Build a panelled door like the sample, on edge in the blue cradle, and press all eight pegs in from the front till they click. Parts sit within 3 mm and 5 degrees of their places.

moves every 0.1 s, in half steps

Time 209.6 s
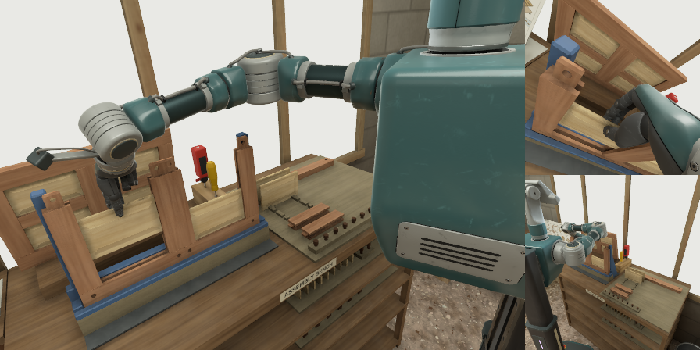C525 R420580386493600505447493584003t514536624i524553626m506555625r490542556l478542551e500524416

R501510498
hold
hold
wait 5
R503502499
R503508499
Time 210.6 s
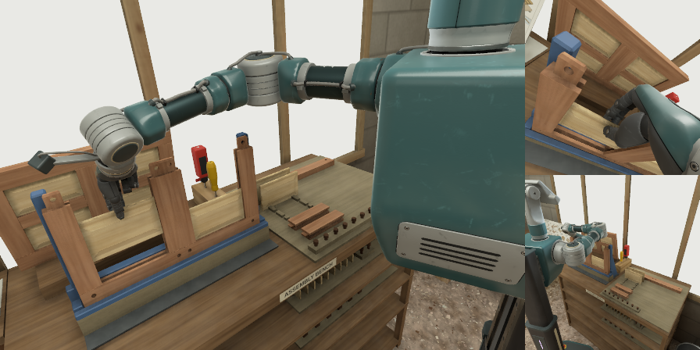C525 R420581386493600505447493584003t514536624i524553626m506555625r490542556l478542551e500525416

R503518499
R501526498
R501532496
R501532496
R501530498e499514497
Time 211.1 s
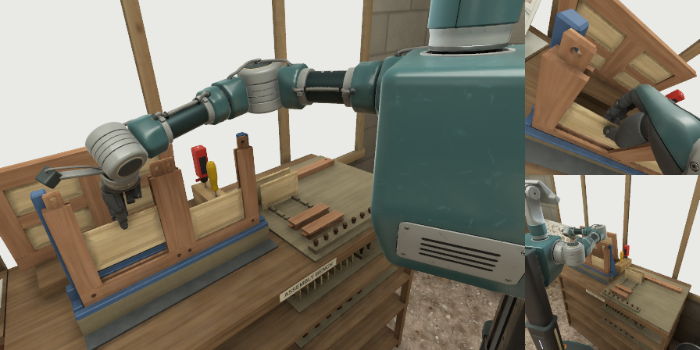C525 R420588386493600505447493584003t514536624i524553626m506555625r490542556l478542551e500529416

R503530499e499510497
R503528499i498490496m500491495r500501499
R501524496
R501520498
R501516498
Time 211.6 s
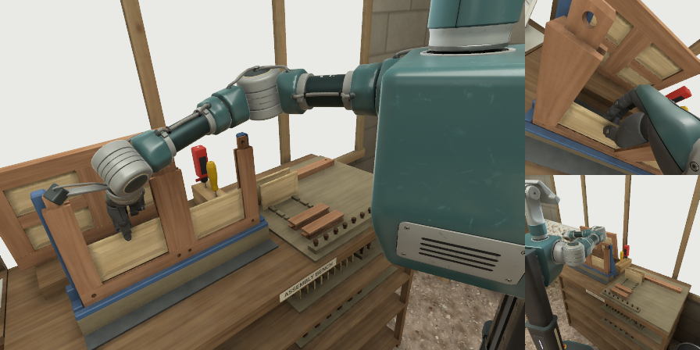C525 R420596386493600505447493584003t514536624i524553626m506555625r490543555l478542551e500532415

R503510499
R501506498t502516494i498492497m499493496
R501502498t501505498i499497499m500497499
Rt500499500i500501500m500501500
Rt500499500i500502500
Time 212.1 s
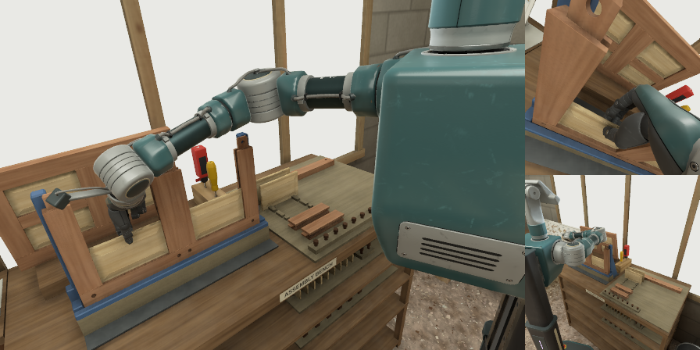C525 R420597386493600505447492584005t514535625i524554626m507555625r490543555l478542551e500533415

Rt500499500i500502500m500502500
Rt500498500i500503500m500503500
Rt500495500i500507500m500506500r500499501l500499501
Rt501492499i500510499m500508500r500499502
Rt501495499r500499505l501498505
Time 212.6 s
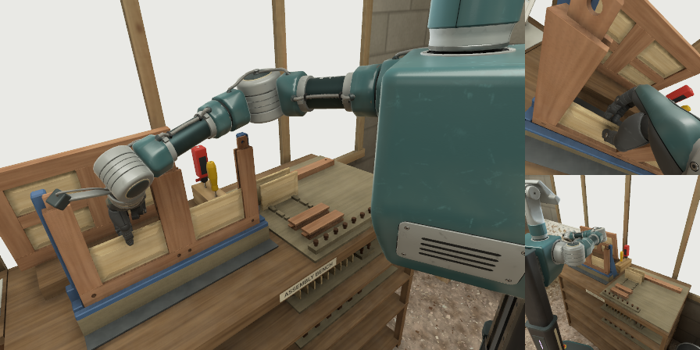C525 R420598386493600505447493584017t514529624i524561626m506562625r490542556l478541551e500534415

Rt501499500i500504500r500499504l501499504
Rr500499507l501499506
Rl500499504
Rr500499505l500499504
R501492496r500500502
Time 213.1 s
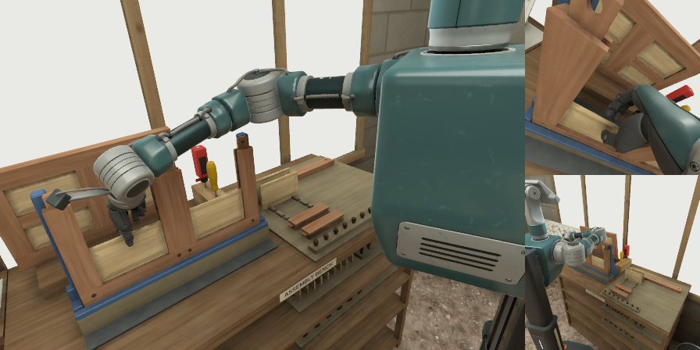C525 R420597386493600505447493584022t515528624i524565626m507565625r490541564l479539558e500533415

R501484496
R501478498
R503476499
R503478499
R501482496
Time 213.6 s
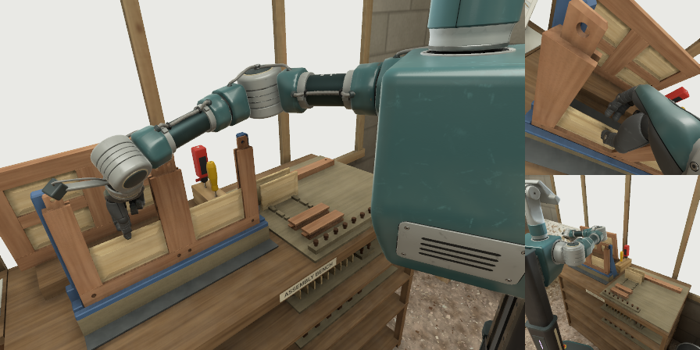C525 R420592387493600505447493584022t515528624i524565626m507565625r490540566l478539560e500531416

R500488496
hold
hold
hold
R500486511498500499500t500495500i500505500m500505501
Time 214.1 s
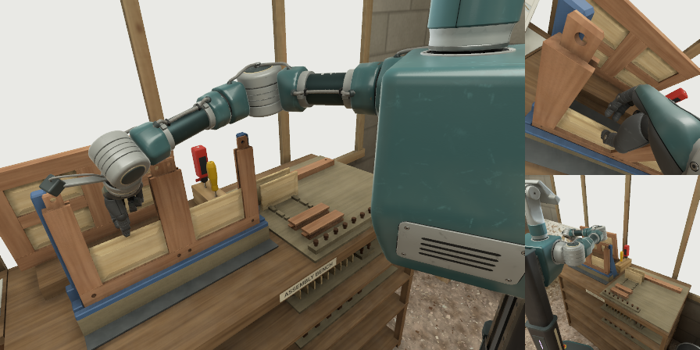C525 R420591386494600504447493584022t515528624i524565626m507565625r490540566l478539560e500531416

R498470529t500489500i500511500m500511501
R500450558497500497500t500486500i500514500m500514500
R506438581495498496500e534460545
R519438599493498495500
R537446608495498496500
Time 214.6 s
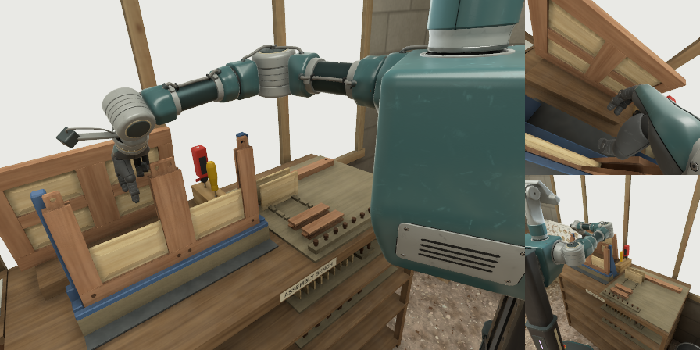C525 R422578406497600500446498584051t515514625i524580626m507580625r490540566l478539560e508523426

R552462611495498496500
R564474609494498493500e582486567
R574490605494500493500e586490562
R581498598495500496500
R589510593495498496500
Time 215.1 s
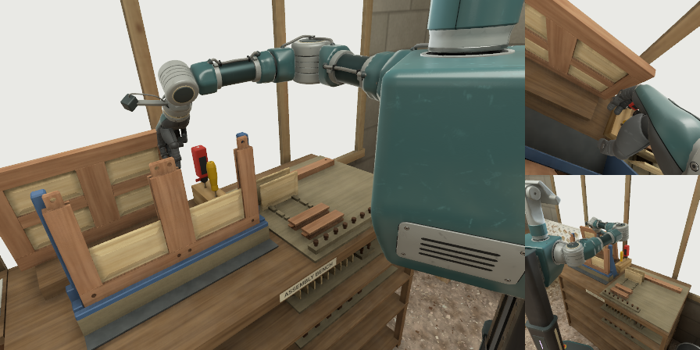C525 R441573434501600495445505583051t515514625i524580626m507580625r490540566l478539560e531521443

R595520589494498493500
R597526583494498493500e603514539
R600532576494498493500e604510530
R603540568493498495500
R605546561493500495500
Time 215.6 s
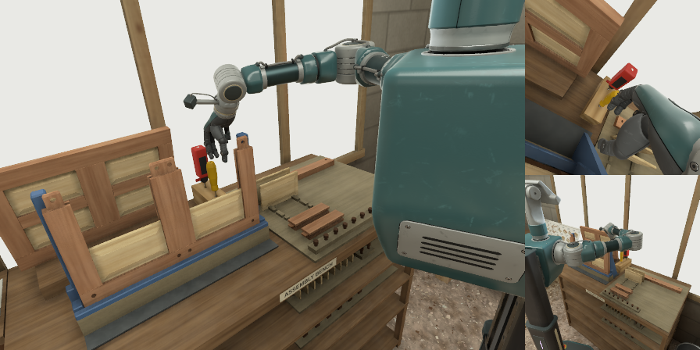C525 R467582455506599489444512582051t515514625i524580626m507580625r490540566l478539560e559525453

R609552551494500493500
R608556542496498494500
R609562534493498495500
R609566524493500495500
R609570511494500493500
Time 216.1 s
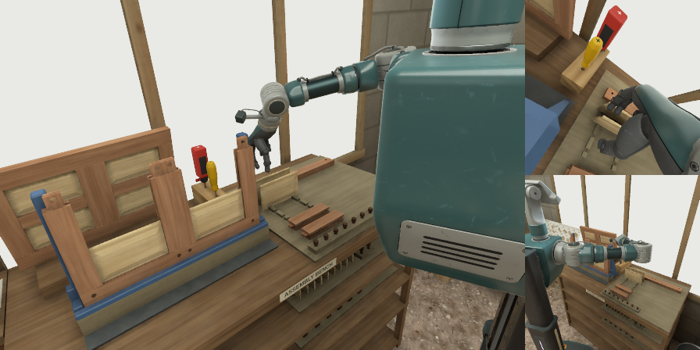C525 R496599465510598484444519580051t515514625i524580626m507580625r490540566l478539560e585530453

R605574499494498493500
R603580487494498493500
R598582477493498495500
R590578465493498495500
R579572459493500495500
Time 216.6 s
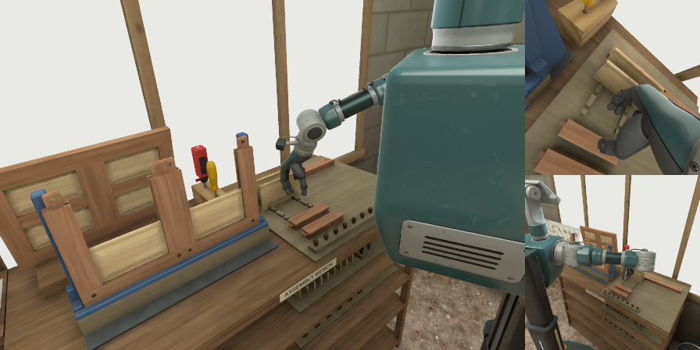C525 R522619460516596478443527578051t515514625i524580626m507580625r490540566l478539560e604532448

R559556462495500496500
R538536474
R516518485
R505504493
hold
R501498498
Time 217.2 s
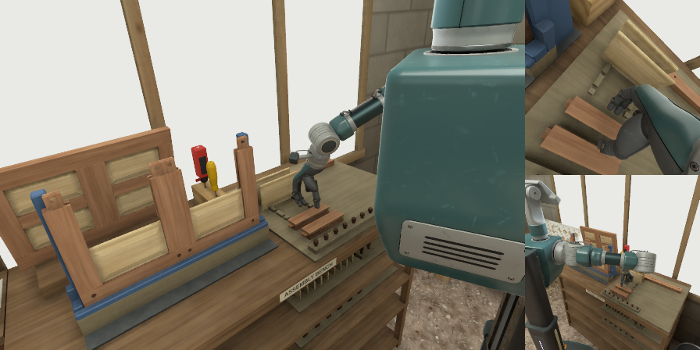C525 R529626456517596477444529577051t515514625i524580626m507580625r490540566l478539560e608532446

hold
R501504498
R501510496
R500518496501498498500
R500524496
R500528496
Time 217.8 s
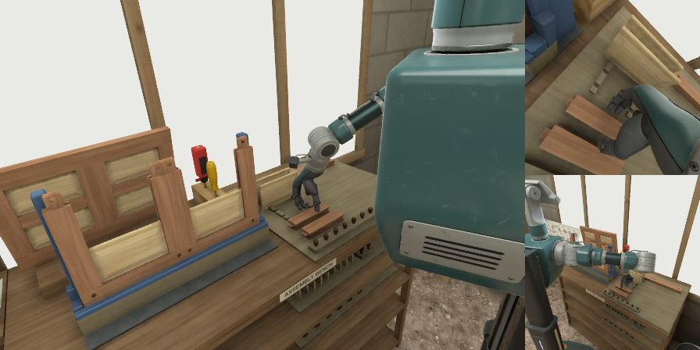C525 R529630456518596477443529577051t515514625i524580626m507580625r490540566l478539560e606533447

R501528496
R501522496
R501514498
hold
hold
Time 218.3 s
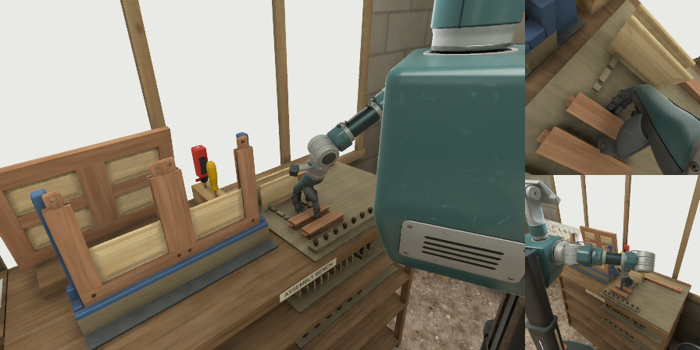C525 R529635456518596477443529577051t515514625i524580626m507580625r490540566l478539560e603534448

Rt500505500i500497500m500497500
Rt500507500i500494500m500495500
hold
Rt500505500i500494500m500495500
Rt500504500i500494500m500495500
Rt500504500i500493500m500495500
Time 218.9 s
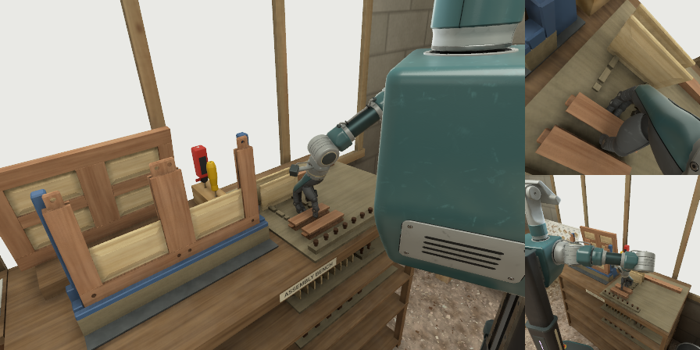C525 R529635456518596477443529577036t515521625i524572626m507573625r490540566l478539560e603534448

Rt500499500i499499500m500495500
Rm500495500
Rt500508499i499495499m500498500l501500499
R501500496t500511498i500493499m500499499r500500498l501500498
R501498496r500500497l501500497
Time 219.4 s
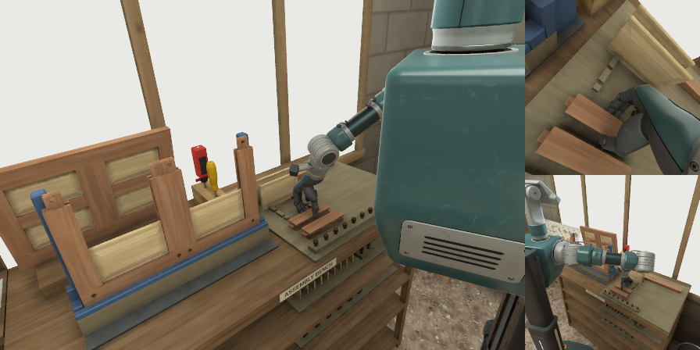C525 R529635456518596477443529577033t515521625i524569626m507570625r490540565l479539559e603534448

R501490496t501511498m500497499
R501480498t501511498i499494499r500500497l500500498
R499466497t501512498i499493498m499495499l500501498
R499456497t501513497i499492498m499494498r500500497
R499460497t502514497i499491498l500501498
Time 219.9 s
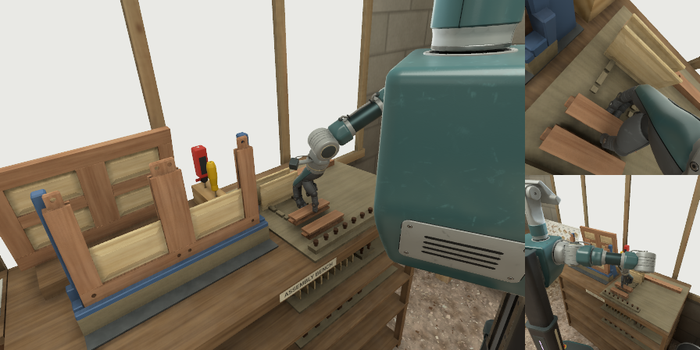C525 R529629456518596477443529577031t515523625i524569626m506570625r490540561l479540555e606533447

R501470498t502515497i499491498m500493498r500501498l500501498
R501484496t502517496i499490498r499501498
hold
Rt501517496i499490498m500492498r500501498l500501498
Rt500508498i499495499m500495499r500501498
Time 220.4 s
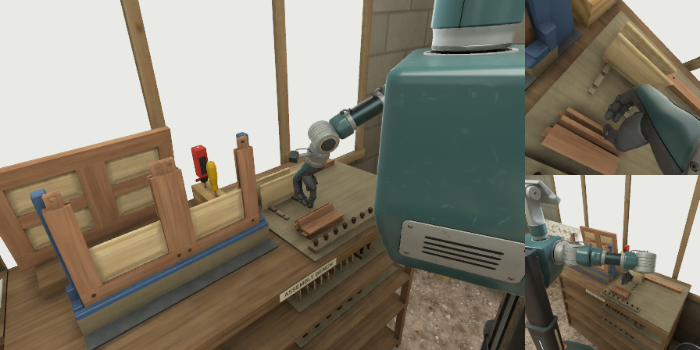C525 R529625456518596477443529577007t517539621i523559624m506563623r490541558l478541553e608532446

Rt498491504i501502502m500501502r500499508l501498507
Rt499492504i501501502m500499502
Rt499495503i501499501m500499502
Rt500503501i500495500m500496501l500500502
Rt500505500i500495500m500495500
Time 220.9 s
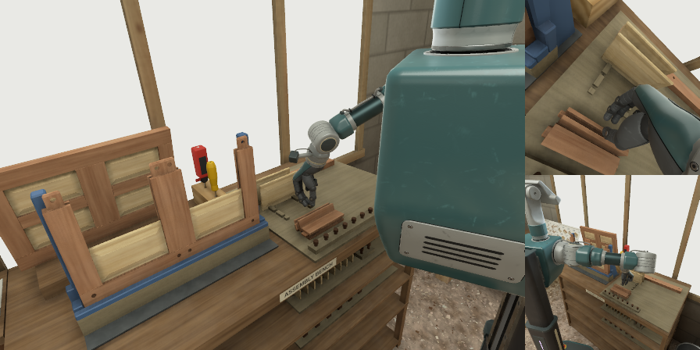C525 R529625456518596477443529577008t515535624i524557625m506560626r490540566l479539560e608532446

Rt500505500i500495500m500495500
Rt500497500i500504500m500502500
R501500496504500501500t500490500i500512500m500509500
R505502493507500505500t500484500i500517500m500515500
R508502490512500509500i500514500m500512500
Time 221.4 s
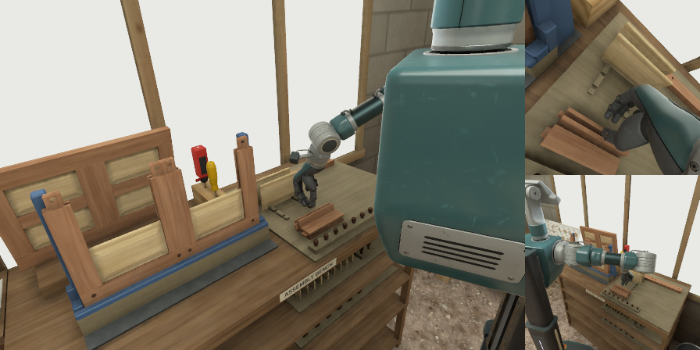C525 R529626455517596479443527578020t515529624i524564625m506565625r490540566l479539560e609532445

R509502486515500512500
R510504485517500513500
R510506485517502513500
R509504486517502513500
R509504486517500513500
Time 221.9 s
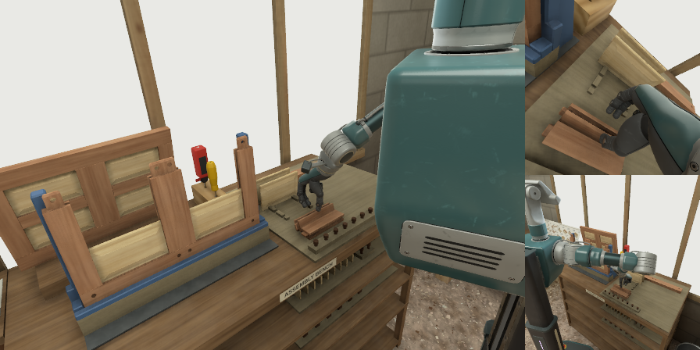C525 R531627453506600493441509581035t515522624i524572625m506572626r490540566l479539560e612531444

R509504488514500509500
R507504492509500505500
R502500494505500504500
hold
hold
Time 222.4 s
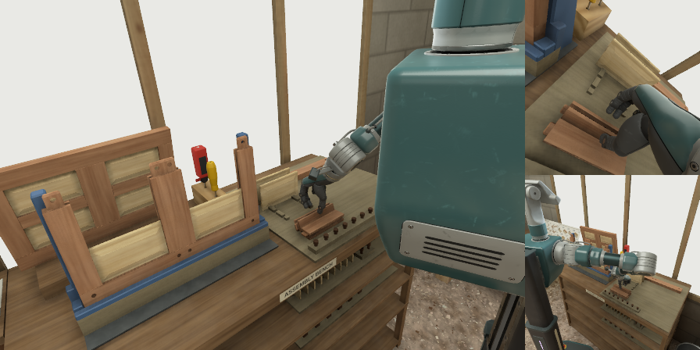C525 R532628452500600501441499581035t515522624i524572625m506572626r490540566l479539560e613531443

hold
R500500500495500496500
R499500502490500492500
R496500505483500487500
R493500506480500484500
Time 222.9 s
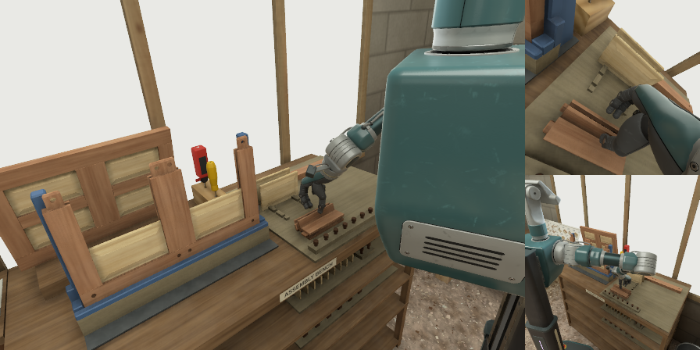C525 R532628452506600494441508581035t515522624i524572625m506572626r490540566l479539560e613531443

R493500506477500483500
R494502504477500483500
R497506501480500486500
R499510497485500490500
R502514494
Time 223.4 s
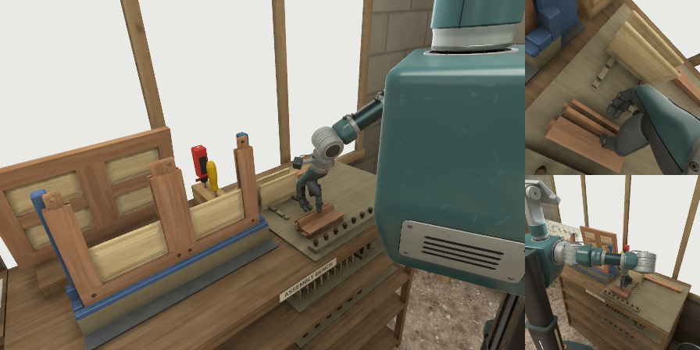C525 R532629453518595476444530577035t515522624i524572625m506572626r490540566l479539560e608532446

R503518493
R505518491500500500500
R505512493
R503506497
hold
